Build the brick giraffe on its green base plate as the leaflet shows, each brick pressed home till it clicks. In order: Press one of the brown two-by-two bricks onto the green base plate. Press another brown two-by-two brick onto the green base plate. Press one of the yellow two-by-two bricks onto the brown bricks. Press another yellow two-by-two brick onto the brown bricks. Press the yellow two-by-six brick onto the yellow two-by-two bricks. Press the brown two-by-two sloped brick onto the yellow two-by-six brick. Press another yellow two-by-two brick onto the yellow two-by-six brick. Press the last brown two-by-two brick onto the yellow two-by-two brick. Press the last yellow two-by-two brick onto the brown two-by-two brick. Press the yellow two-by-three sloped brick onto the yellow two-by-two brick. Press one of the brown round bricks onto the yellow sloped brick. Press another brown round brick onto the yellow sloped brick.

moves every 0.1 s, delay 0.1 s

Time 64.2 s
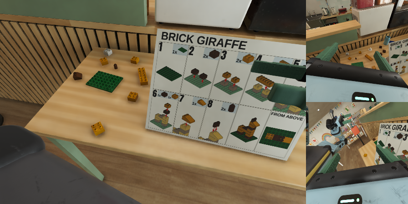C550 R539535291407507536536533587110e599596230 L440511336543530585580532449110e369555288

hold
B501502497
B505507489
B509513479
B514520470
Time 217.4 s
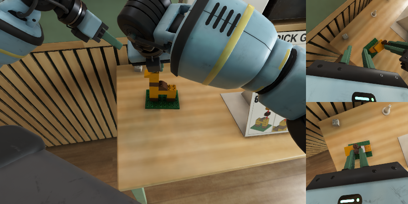C550 R502570342511586550599488499014e559537272 L472560359550577539561500421033e388561307

R497503500500500502500e501497500
R498503500500499506500
R501502500500500509500
R502502500499500511500
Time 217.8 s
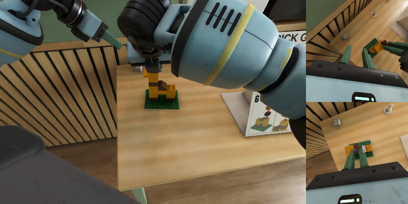C550 R501571342508586551600492499014e561536272 L472560359551577539561500421033e388561307

R503502500499500510500
R503503500
R502504500500500497500
R500505500500500495500
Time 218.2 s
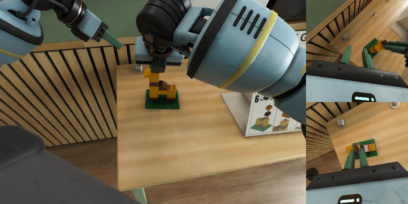C550 R502571342496586550600505499014e566539271 L472560359551577539561500421033e388561307

R499505499501500498500
R500506500499500500500
R500507500496500501500
R500507501496500500500
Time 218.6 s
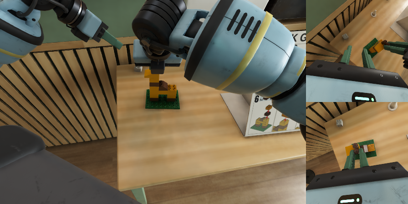C550 R502572342500586551600501499014e565539272 L472560359551577539561500421033e388561307

R500507500499500499500
hold
hold
R500505501499500500500
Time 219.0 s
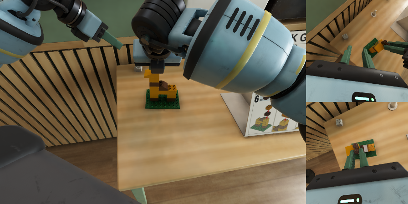C550 R502572342500586551600500499014e565539272 L472560359551577539561500421033e388561307

R500503501500500500518
R500502501
hold
hold
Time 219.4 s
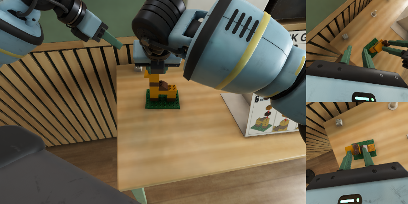C550 R502572342500586551600500499032e565539271 L472560359551577539561500421033e388560307

R500498498 L498498498500500500540
R500490495 L491489488500500500540
R501481490 L484478477500500500540
R502475480 L480473471500500500529
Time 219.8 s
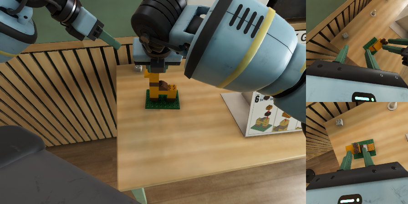C550 R502569340500586551600500499032e565538271 L469557356551577539561500421058e386559305

R505476470500500500540 L480473471
R509486463500500500540 L480473472
R512498459500500500540 L480473471
R513504457499500500532 L480474471
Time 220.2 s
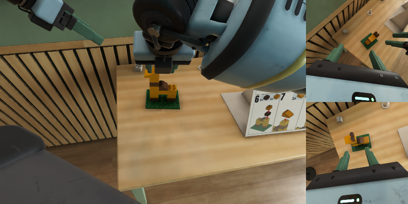C550 R505561327500586552600500499055e572534269 L461545343551577540561500421080e378552300

R513504456 L481476473
R512502456e523499491 L488485484
R511500459e520486490 L496495495
R508500475e512486493
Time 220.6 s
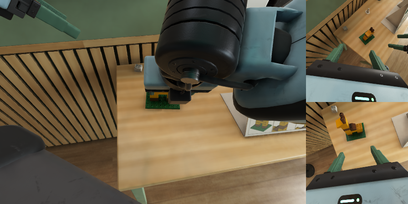C550 R511562308500586552600500499080e584535266 L454536334551577540561500421080e372546294

R503500491e505494497 Le500499500
hold
hold
R500501500
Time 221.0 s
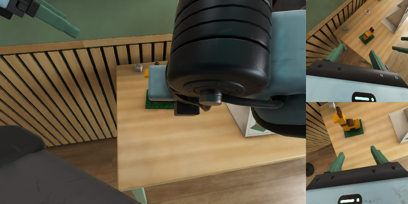C550 R512562304500586551600500499080e587531264 L454536334551577539561500421080e372545294

L500500500
hold
hold
hold
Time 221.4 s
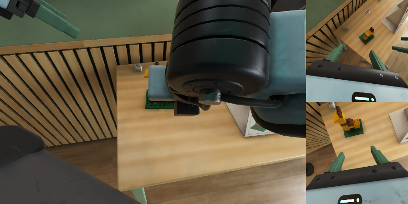C550 R512562304500586551600500499080e587531264 L454536334551577539561500421080e371545294

hold
hold
hold
hold
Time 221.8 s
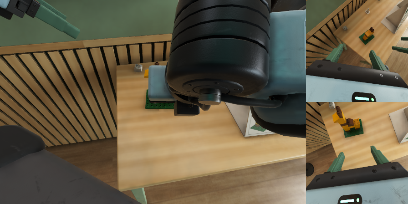C550 R512562304500586551600500499080e587531264 L454536334551577539561500421080e371545294

done
